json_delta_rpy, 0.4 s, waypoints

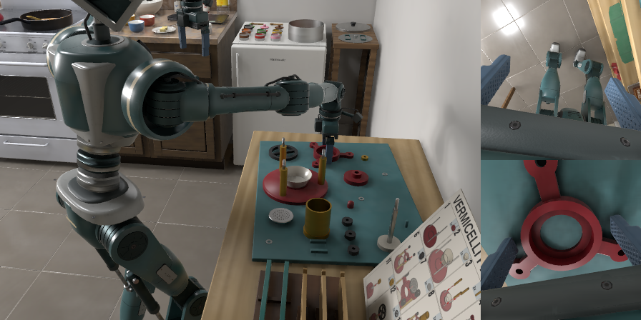R 614 -260 879, 0 -1 -100, -72 -69 1, 108. L 409 153 1175, -1 0 -100, 0 -100 0, 110. Base. Camera -459 -1047 1608, 57 65 -50, 74 -67 -1

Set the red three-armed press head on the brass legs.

{"right": {"position": {"x": -0.1, "y": 0.2, "z": -2.4}, "grip": 0.61}, "left": {"position": {"x": -0.3, "y": -0.1, "z": 0.0}, "rotation": {"roll": -0.2, "pitch": -0.5, "yaw": 0.0}}, "base": {"forward": -0.1, "left": 0.1, "turn_left": 0.0}}
